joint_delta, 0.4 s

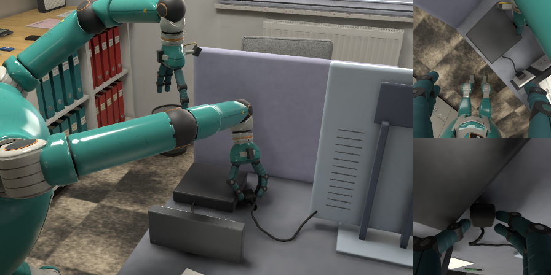R joints 124 33 -105 46 98 -93 41, 657 -193 45, -6 -41 -91, 100 -9 -3, 37, tips 0 -26 145, 12 28 146, -12 27 147. L joints 153 36 -88 70 -57 99 -23, 498 -36 313, 0 0 -100, 0 -100 0, 126, tips 0 75 145, 12 -74 147, -12 -74 147. Torso joints 345. Camera 58 -1089 768, 41 79 -45, 89 -45 1

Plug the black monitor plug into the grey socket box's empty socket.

R500507504513502506512480t500519494i500485496m500484496
